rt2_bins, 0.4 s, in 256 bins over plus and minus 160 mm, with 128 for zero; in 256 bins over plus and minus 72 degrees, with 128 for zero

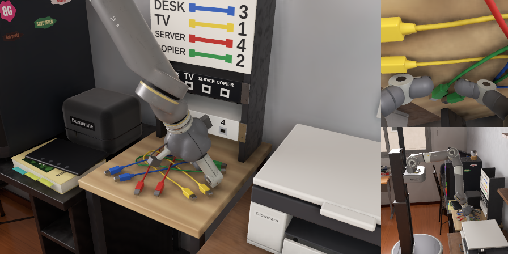R 590 -351 8, 43 -12 -89, 44 89 10, 25, tips 0 -26 158, 30 125 156, 0 22 160, -30 124 157. Camera -58 -725 495, 76 49 -44, 54 -84 0

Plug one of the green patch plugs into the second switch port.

0 134 126 129 128 129 122 211 128 128 128 128 128 128 128 128 128 128 128 128
